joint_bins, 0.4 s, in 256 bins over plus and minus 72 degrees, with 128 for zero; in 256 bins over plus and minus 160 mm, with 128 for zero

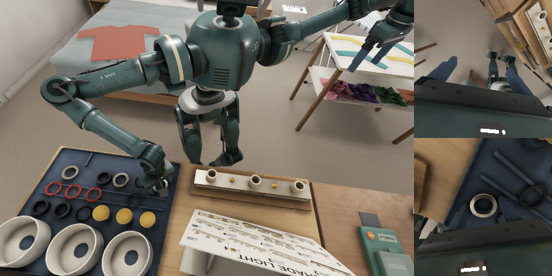R joints 56 91 -80 127 -105 71 27, 294 -380 22, 0 0 -100, 20 -98 0, 68. L joints 149 63 -112 102 -57 115 -139, 351 332 401, 0 0 -100, 0 -100 0, 110. Torso joints 435. Base. Camera 609 -397 736, -50 31 -81, 45 89 7

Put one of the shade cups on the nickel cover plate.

128 128 128 128 128 128 128 106 128 128 128 128 128 128 128 255 128 128 128 128
